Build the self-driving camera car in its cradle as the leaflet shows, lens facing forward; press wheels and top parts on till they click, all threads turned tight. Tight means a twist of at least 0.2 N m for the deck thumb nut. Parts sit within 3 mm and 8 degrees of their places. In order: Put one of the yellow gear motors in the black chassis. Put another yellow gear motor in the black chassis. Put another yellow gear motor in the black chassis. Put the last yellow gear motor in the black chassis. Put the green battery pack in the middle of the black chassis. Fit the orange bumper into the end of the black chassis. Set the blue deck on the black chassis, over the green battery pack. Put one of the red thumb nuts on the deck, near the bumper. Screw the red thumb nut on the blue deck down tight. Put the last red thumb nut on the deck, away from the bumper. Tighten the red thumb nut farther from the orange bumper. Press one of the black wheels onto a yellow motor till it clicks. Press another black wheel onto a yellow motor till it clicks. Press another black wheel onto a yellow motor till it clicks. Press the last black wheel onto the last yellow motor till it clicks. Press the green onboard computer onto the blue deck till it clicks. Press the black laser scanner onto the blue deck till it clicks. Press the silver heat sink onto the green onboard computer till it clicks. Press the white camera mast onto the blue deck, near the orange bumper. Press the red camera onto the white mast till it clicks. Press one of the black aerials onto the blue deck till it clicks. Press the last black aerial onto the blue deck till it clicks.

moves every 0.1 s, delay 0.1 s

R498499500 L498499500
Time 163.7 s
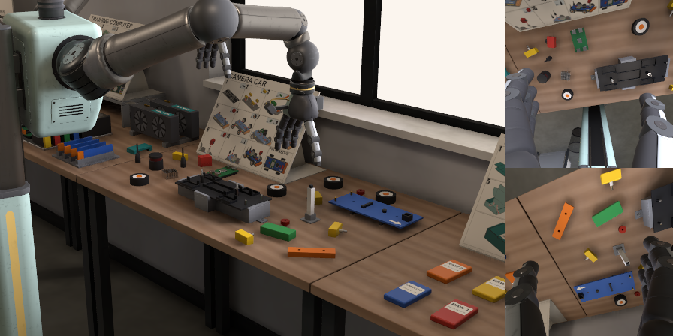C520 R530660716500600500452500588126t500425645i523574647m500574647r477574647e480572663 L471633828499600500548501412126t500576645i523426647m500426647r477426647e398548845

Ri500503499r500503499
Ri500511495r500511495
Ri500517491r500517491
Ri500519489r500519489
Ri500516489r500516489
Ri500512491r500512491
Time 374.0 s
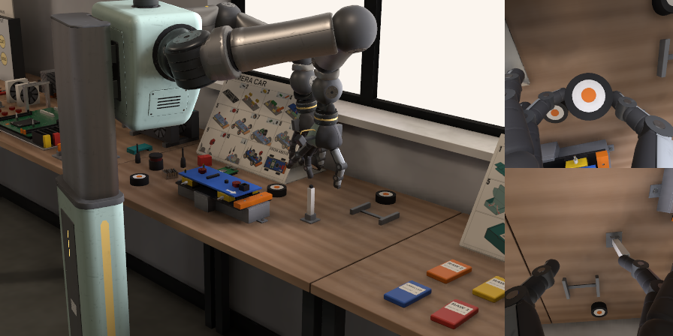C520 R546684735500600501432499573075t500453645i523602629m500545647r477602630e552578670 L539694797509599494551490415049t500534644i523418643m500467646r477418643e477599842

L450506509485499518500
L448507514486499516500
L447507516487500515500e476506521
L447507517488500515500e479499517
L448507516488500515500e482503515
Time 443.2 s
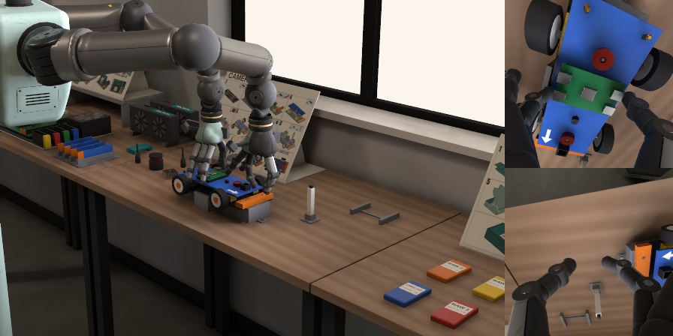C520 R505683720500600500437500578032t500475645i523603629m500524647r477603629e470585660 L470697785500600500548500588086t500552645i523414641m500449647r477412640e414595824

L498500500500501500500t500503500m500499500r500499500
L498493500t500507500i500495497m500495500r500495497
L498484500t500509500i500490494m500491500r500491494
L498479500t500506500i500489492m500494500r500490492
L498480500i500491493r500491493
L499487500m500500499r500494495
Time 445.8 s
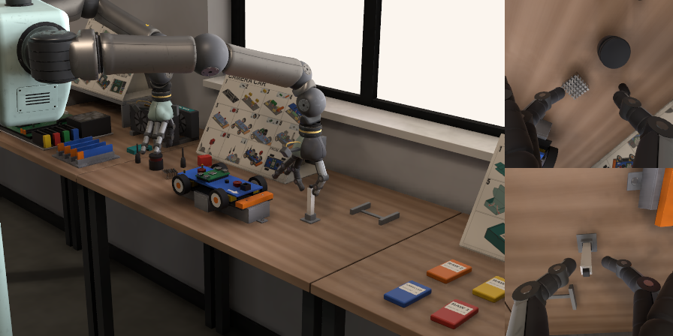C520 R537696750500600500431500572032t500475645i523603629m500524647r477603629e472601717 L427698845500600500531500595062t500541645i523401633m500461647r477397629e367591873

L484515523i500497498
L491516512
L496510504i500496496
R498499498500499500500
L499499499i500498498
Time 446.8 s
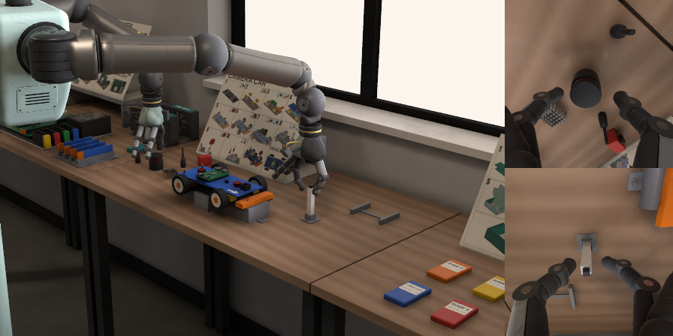C520 R537696750500600500430500571032t500475645i523603629m500524647r477603629e472601717 L419706856500600500528500596063t500541645i523397629m500460647r477397629e358595877

hold
hold
hold
L500505498500499501500t500498500m500502500e508500498
L500512497t500495500m500505500
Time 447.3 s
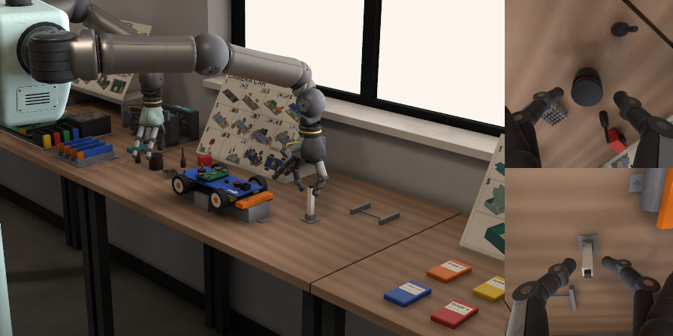C520 R537696750500600500430500571032t500475645i523603629m500524647r477603629e472600716 L419706856500600500528500596063t500541645i523397629m500460647r477397629e359595877

L501515497
L500516498t500495500m500505500
L499511499t500495500m500505500
L498507500t500495500m500505500
Lt500495500m500505500
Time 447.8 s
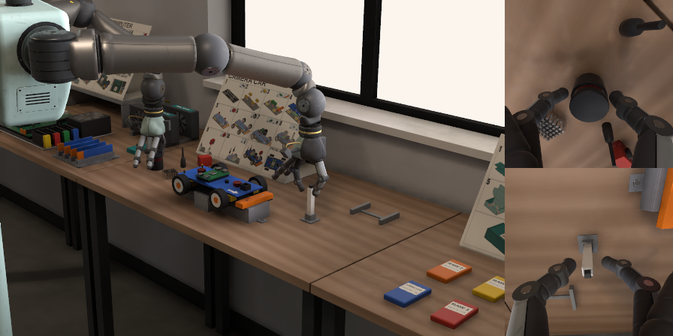C520 R537696750500600500430500571032t500475645i523603629m500524647r477603629e472600716 L420713855499600500528500596050t500535645i523397629m500467647r477397629e362598876

Lt500495500m500505500
Lt500495500m500506500
L500499499t500494500m500502500
L500497499t500487496i500502502m500519494r500503502
L502487496500501500500t500475491i500505505m500537484r500506505
L505475491500502500500t500466484i500506505m500550471r500506505
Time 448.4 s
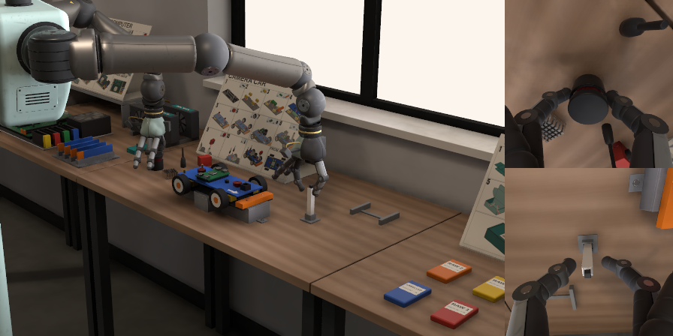C520 R537696750500600500430500571032t500475645i523603629m500524647r477603629e472600716 L420714855499600500528500596041t500529645i523398629m500471647r477398630e363599875

L512466481500504500500t500468485i500506505m500549472r500506505
L520465471500507500500t500467485i500506505m500550471r500506505e522482490
L525468465500509500500i500506505r500507505e530482485
L528472462500510501500i500507505r500507504e534485482
L529476460500511501500i500505503r500507504e537489478
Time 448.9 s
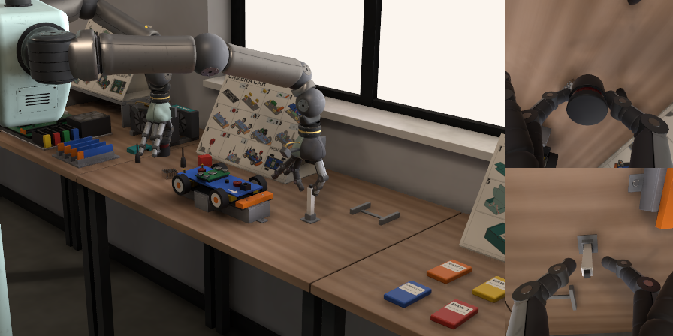C520 R537696750500600500430500571032t500475645i523603629m500524647r477603629e472600716 L428698844500600500537500593038t500527644i523406637m500472646r477407637e370590872

L529481458500512500500r500507504e538492475
L529486459500512500500i500503502r500507504e538493471
L530490458499513500500i500505503r500507504
L530494457499514500500
L531496456500514500500
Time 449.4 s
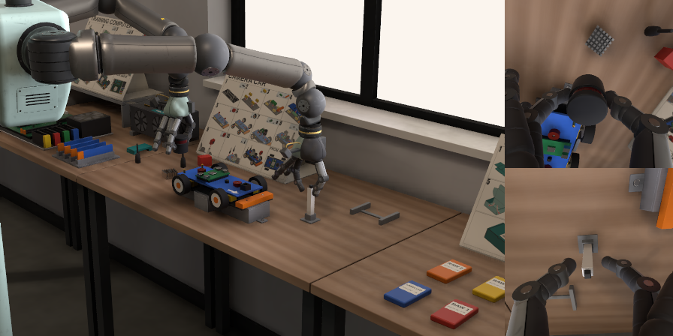C520 R537697750500600500430500571032t500475645i523603629m500524647r477603629e472600715 L445689822499600500557501582038t500527644i523413641m500472646r477418643e389585859

L531498456500514500500
L530498457499515500500i500502501r500502500
L530498457499515500500
L530498457500514500500e528501449
L529498458500514500500e524501448
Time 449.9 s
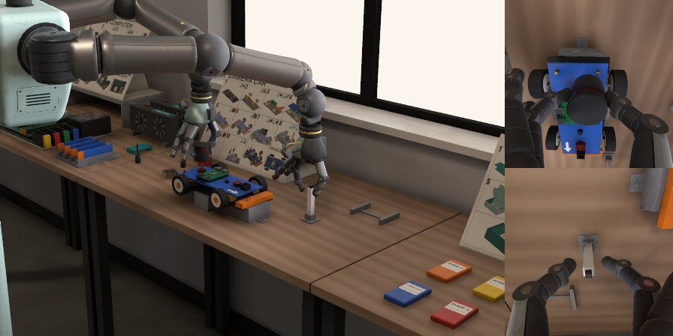C520 R537696750500600500430500571032t500475645i523603629m500524647r477603629e472600715 L462688798497600499578503563038t500527644i523417643m500472646r477423645e407586837

L528498460500514499500e520504447
L526501462499513499500
L523503468499511499500
L515508479500508499500
L507512489500504499500
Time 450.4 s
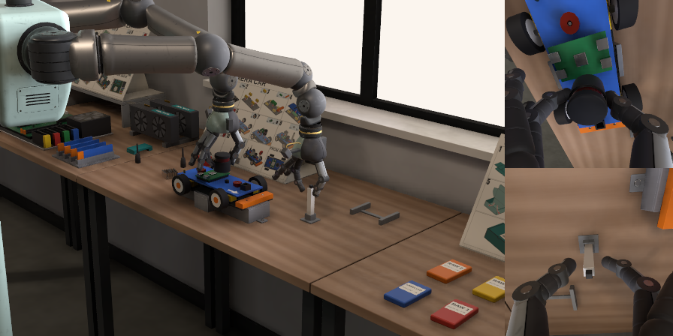C520 R537697749500600500430500571032t500475645i523603629m500524647r477603629e472600715 L478689777497600499591503542038t500527644i523417643m500472646r477423645e418589809

L502509496
hold
hold
hold
hold
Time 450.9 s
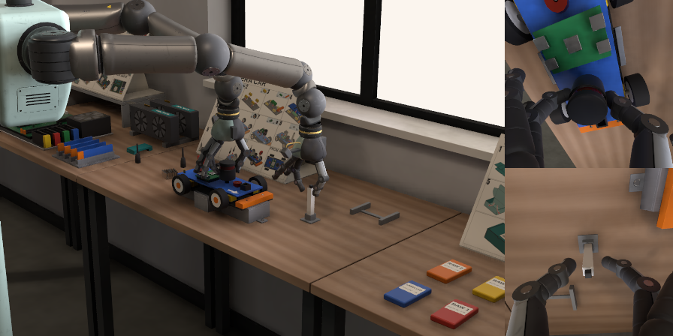C520 R537696750500600500430500571032t500475645i523603629m500524647r477603629e472600716 L481693774497600499592503539038t500527644i523417643m500472646r477423645e419592804

hold
L497499502
hold
hold
L498499501
hold
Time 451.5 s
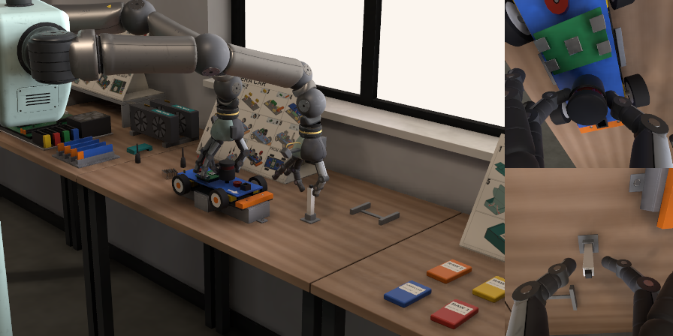C520 R537696750500600500430500571032t500475645i523603629m500524647r477603629e472600716 L481693774498600499592503539038t500527644i523417643m500472646r477423645e419592804

hold
L498502501
L498505502
L498507501
L498506501
hold
L498500500
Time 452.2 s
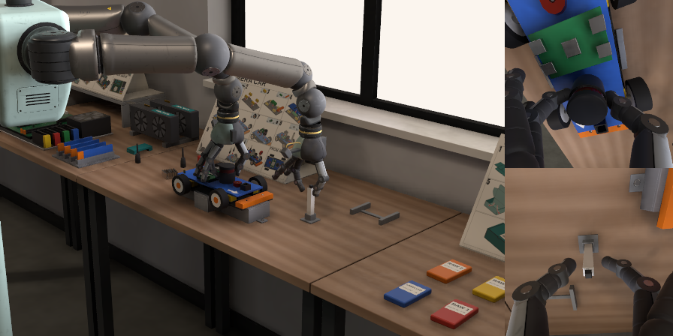C520 R537696750500600500430500571032t500475645i523603629m500524647r477603629e472600716 L481696775497600499592503539038t500527644i523417643m500472646r477422645e419594804

hold
hold
L498502501
L498506501
L497509500
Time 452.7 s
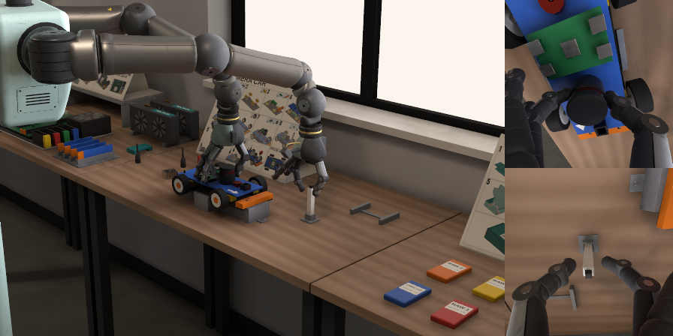C520 R537696750500600500430500571032t500475645i523603629m500524647r477603629e472600716 L481696775498600499592503539038t500527644i523417643m500472646r477422645e419594804

L497511500
L497512500
Li500502500m500550473
L498507500
L497502500i500502501
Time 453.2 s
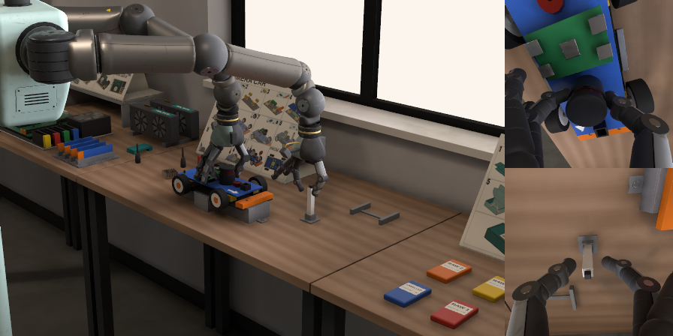C520 R537696749500600500430500571032t500475645i523603629m500524647r477603629e472601716 L481697775498600499592502539038t500526643i523419644m500471646r477422645e419595803

L497499500i500503501
L498496500
L498495500
hold
hold
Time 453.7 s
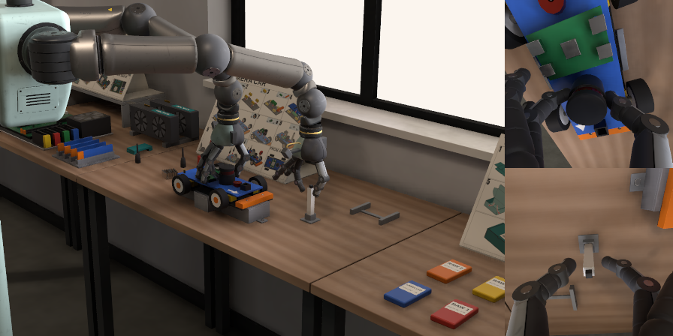C520 R537697750500600500430500571032t500475645i523603629m500524647r477603629e472600716 L481696775497600499592503539038t500527644i523423645m500471646r477422645e419594804

hold
L498497500500501499500t500475490m500540482
Lt500491498m500515497
L498498500t500501500m500500501
hold
L498500501m500500499
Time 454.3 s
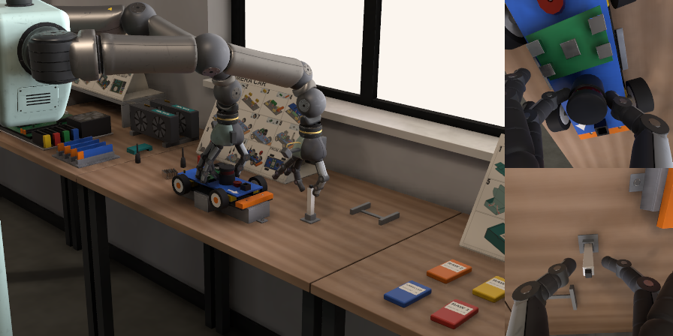C520 R537696750500600500430500571032t500475645i523603629m500524647r477603629e472600715 L481696775498600499593502538041t500528644i523423645m500470647r477422645e419594804

L498499501t500500499m500500499
L498492501t500503500i500497499m500498499r500497499
L498484500t500508500i500490495m500494499r500490495
L497480501t500509501i500483491m500493500r500486493
L497480500t500507501i500484490m500496500r500486492
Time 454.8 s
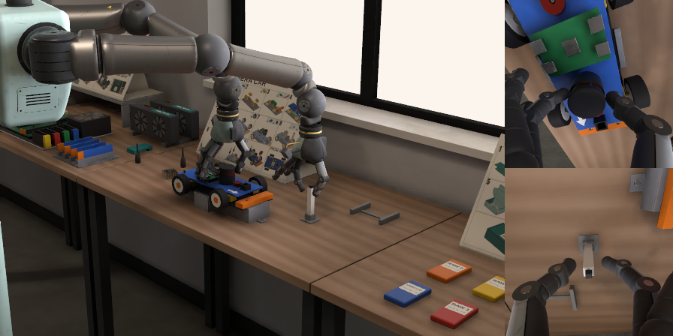C520 R537697750500600500430500571032t500475645i523603629m500524647r477603629e472600716 L481693775498600499593502538048t500532644i523419644m500467646r477419643e419592805

L498487500i500486490r500487491
Li500491493r500489492
Li500494495r500492494
hold
R497497499 L497498502
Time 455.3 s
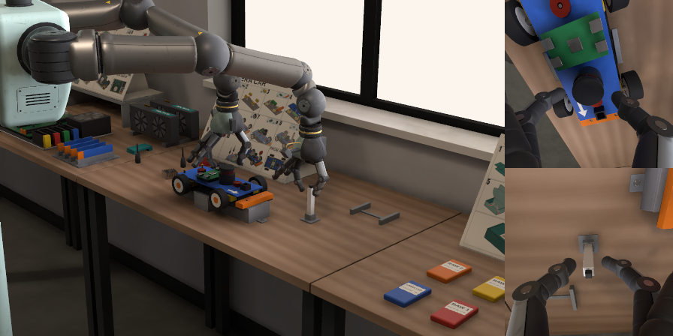C520 R537696750500600500430500571032t500475645i523603629m500524647r477603629e472600716 L481688775498600499593502538058t500538645i523399631m500463646r477399631e418588806

R497488499 L492493508i500499499
R497482500 L486490516r500499499
R496495500 L477495528
R496512499 L471503537500499501500
R497513500 L470508540e485497543
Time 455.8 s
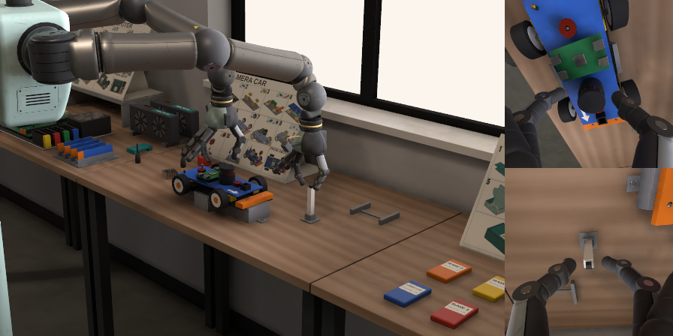C520 R537693750500600500430500571032t500475645i523603629m500524647r477603629e473598715 L475685781498600499593502538058t500538645i523398629m500463646r477398630e416585817

L469511539500499501500e483498541
R497499499 L468511538
L468510538500499500500
L469510539
L469511539500499501500
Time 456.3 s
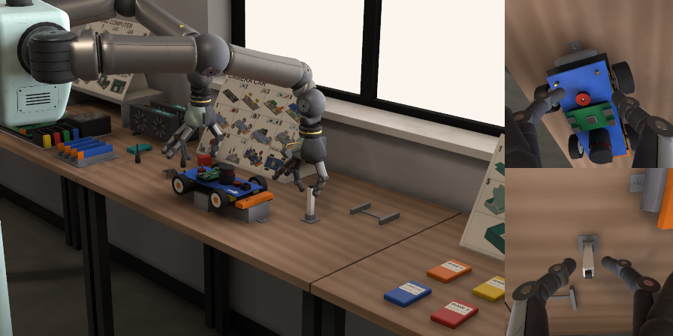C520 R537697749500600500430500571032t500475645i523603629m500524647r477603629e472600715 L458691803498600499592502540058t500538645i523398629m500463646r477399630e405584840

L469511539
L469512539500499501500e474502530
L470511537e475503526
L471511536500499500500e475502523
L473512533500498500500e477504520
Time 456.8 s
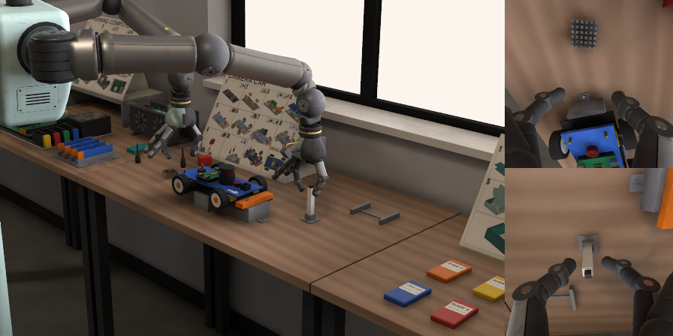C520 R537696750500600500430500571032t500475645i523603629m500524647r477603629e472600715 L442697824497600499591503541058t500538645i523398629m500463646r477399630e390586858

L477512528
L485515519
L492516509500500501500
L497509503
hold
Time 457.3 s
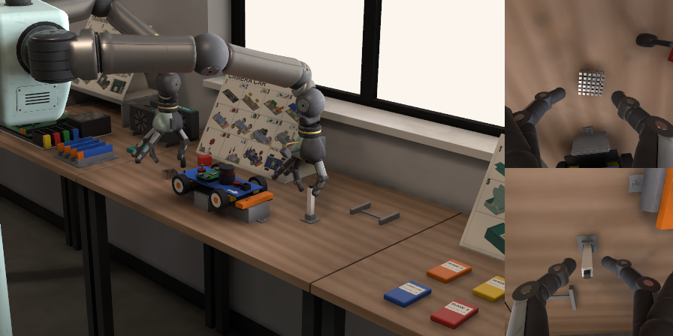C520 R537696750500600500430500571032t500475645i523603629m500524647r477603629e472600716 L432705836496600498590504543058t500538645i523398629m500463646r477399630e381589865

hold
L499499499
hold
hold
L500500499
L500500498
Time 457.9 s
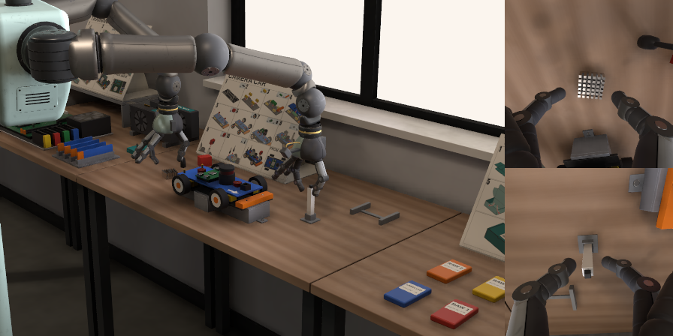C520 R537696750500600500430500571032t500475645i523603629m500524647r477603629e472600716 L432706836496600499590504543058t500538645i523398629m500463646r477399630e381589865

hold
hold
hold
L500504500t500497500m500503500
L500510500t500495500m500505500
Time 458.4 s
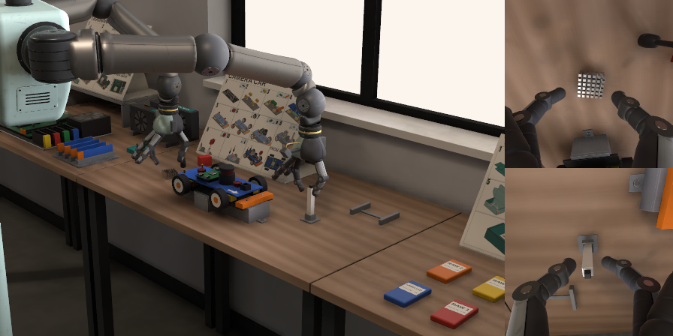C520 R537696750500600500430500571032t500475645i523603629m500524647r477603629e472600716 L432706836496600499590504543058t500538645i523398629m500463646r477399630e382590865

L500514500500501500500
L500515500t500495500m500505500
L499511500t500495500m500505500
L499506500t500495500m500505500
Lt500495500m500505500
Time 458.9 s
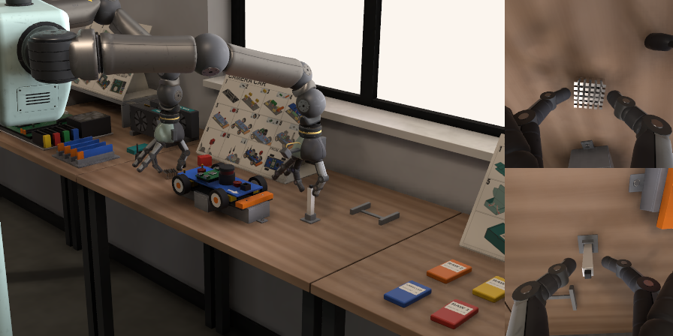C520 R537697750500600500430500571032t500475645i523603629m500524647r477603629e472600716 L432713836496600498591505542045t500532645i523398629m500470647r477399630e384594864

L499500500t500495500m500505500
Lt500495500m500505500
Lt500499500m500501500
L499497499t500487496i500502502m500519494r500501500
L500486497t500475490i500505504m500537483r500503503
L503473494500499500500t500466484i500506505m500547472r500506505
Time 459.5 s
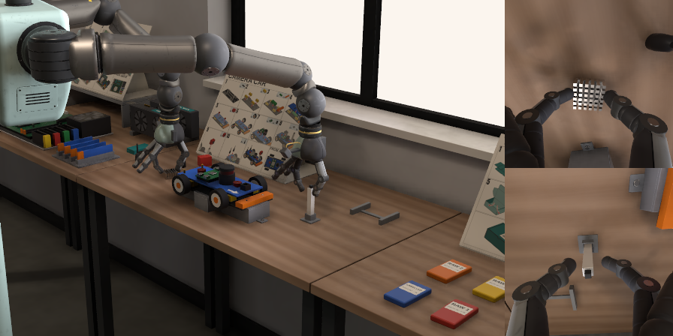C520 R537696750500600500430500571032t500475645i523603629m500524647r477603629e472600715 L432714836496600498591504542036t500528645i523398629m500474647r477399631e384594864

L509464485500497500500i500506505r500506505
L515460476500496500500t500469485i500506505m500546471r500506505
L521462469500495500500t500471487i500507505r500505504
L524468464499494501500t500473488i500507504r500504503
L527475460499493501500i500507504m500548469
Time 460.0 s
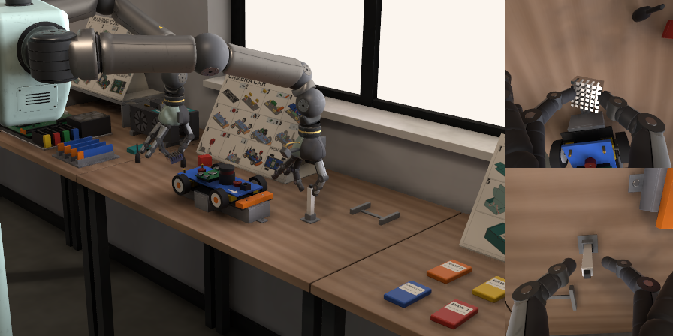C520 R537696750500600500430500571032t500475645i523603629m500524647r477603629e472600716 L439696827496600498588504547026t500520642i523407637m500476647r477408638e387585861

L528482458500492500500i500507504r500502501
L528489457500492500500i500507504
L529492456499492501500i500507504e530503461
L529495457499491501500i500506503r500503502e528504459
L528496459499491500500m500549468r500504502
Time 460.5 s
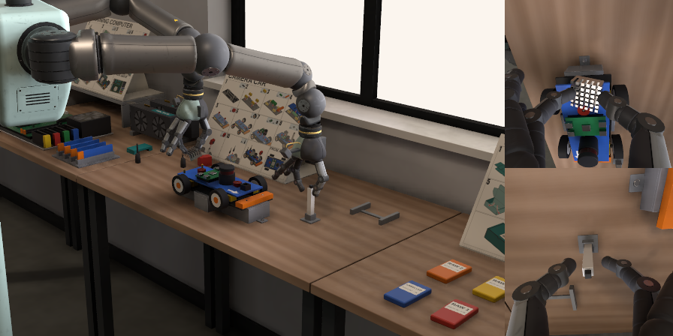C520 R537697750500600500430500571032t500475645i523603629m500524647r477603629e473601715 L455687805495600497580506559027t500520642i523418643m500476647r477411640e402584844

L526497461499492499500
L522501467500493500500
L515507477500495500500t500475489i500501500r500503502
L507512488t500473487m500549469r500504502
L502509497
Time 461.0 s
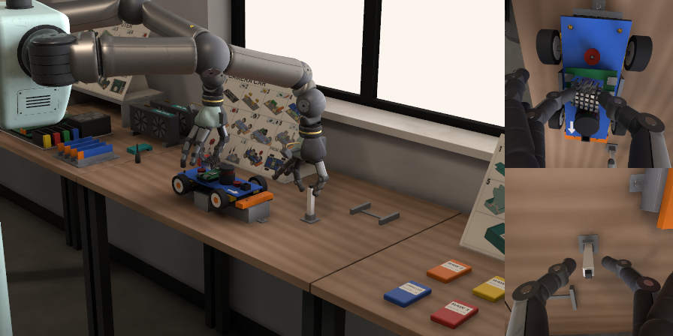C520 R537696749500600500430500571032t500475645i523603629m500524647r477603629e473601715 L469688786494600496571507570027t500520642i523422645m500476647r477416642e413588825

L499503500
hold
Lr500502500
hold
hold
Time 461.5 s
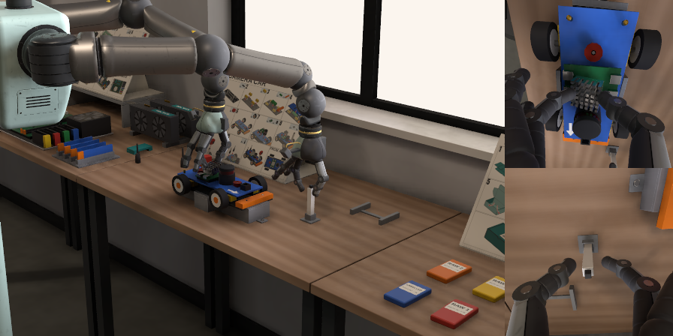C520 R537696750500600500430500571032t500475645i523603629m500524647r477603629e473601715 L470690785495600496571507570027t500520642i523422645m500476647r477420644e414590823

L498499501
L497499502
hold
hold
hold
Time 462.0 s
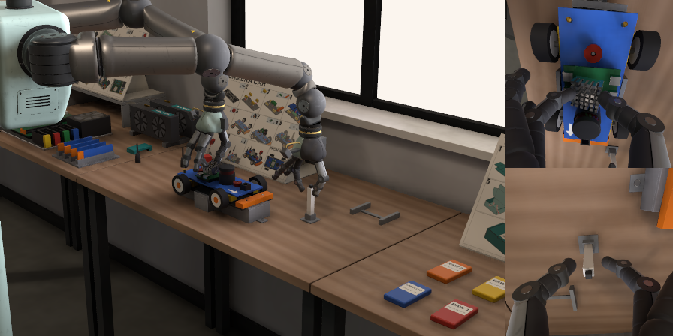C520 R537697750500600500430500571032t500475645i523603629m500524647r477603629e473601715 L469690785495600495571507570027t500520642i523422645m500476647r477422644e414590824

L499499501498500503500
L498499502495499506500
L498500503492499508500
L498500503490500509500
L498500503492500507500
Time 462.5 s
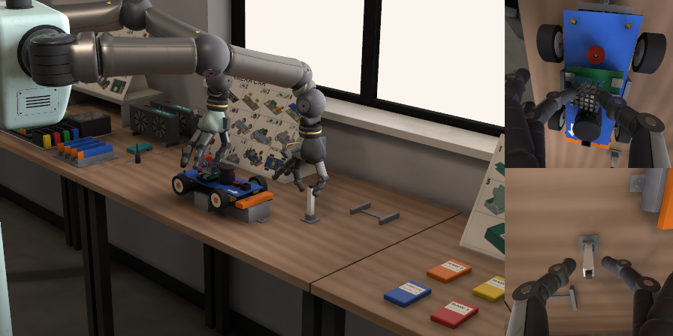C520 R537697749500600500430500571032t500475645i523603629m500524647r477603629e473601715 L469691785487598488569517570027t500520642i523422645m500476647r477422644e414592822

L498499501494500505500
L498499500497500503500
hold
hold
L498499501
